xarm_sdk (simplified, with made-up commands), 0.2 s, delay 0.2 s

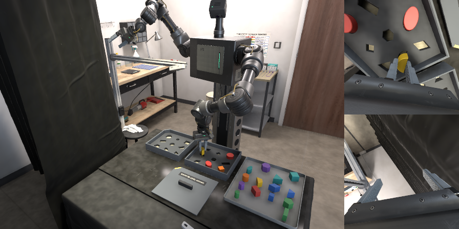R 528 -471 657, 60 -62 -50, 80 44 41, 110. L 381 173 70, 0 0 -100, 86 -50 0, 21. Base. Camera 1201 873 815, -58 -69 -43, -75 66 -4
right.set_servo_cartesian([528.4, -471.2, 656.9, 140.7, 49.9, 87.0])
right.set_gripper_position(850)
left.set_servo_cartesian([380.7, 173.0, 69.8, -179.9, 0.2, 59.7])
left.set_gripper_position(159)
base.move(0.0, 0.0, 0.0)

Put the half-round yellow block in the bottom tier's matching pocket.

right.set_servo_cartesian([528.2, -471.4, 656.9, 140.7, 49.9, 87.0])
left.set_servo_cartesian([380.8, 173.0, 62.7, -180.2, 0.2, 59.7])
left.set_gripper_position(4)
